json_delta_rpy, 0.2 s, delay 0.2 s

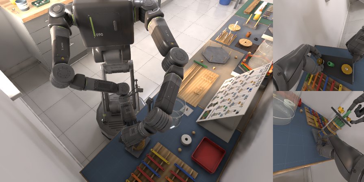R 432 96 10, 20 5 -98, 96 20 20, 0, tips 32 78 95, 29 110 122, 6 40 64, -10 37 59, -22 37 54. L 582 83 171, 0 0 -100, 0 100 0, 28, tips 15 -26 124, 24 -68 125, 6 -68 125, -10 -41 66, -21 -39 60. Base. Camera 865 92 893, -61 4 -79, 9 100 -2

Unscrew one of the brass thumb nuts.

{"right": {"index": {"index_x": 0.0, "index_y": 1.0, "index_z": -1.0}}, "left": {"position": {"x": 0.0, "y": 0.3, "z": 0.3}, "rotation": {"roll": 0.0, "pitch": 0.0, "yaw": 9.5}, "grip": 0.20, "thumb": {"thumb_x": 0.1, "thumb_y": -4.2, "thumb_z": -0.8}, "index": {"index_x": -1.0, "index_y": 0.7, "index_z": 0.0}, "middle": {"middle_x": 0.0, "middle_y": 1.4, "middle_z": -0.9}}}
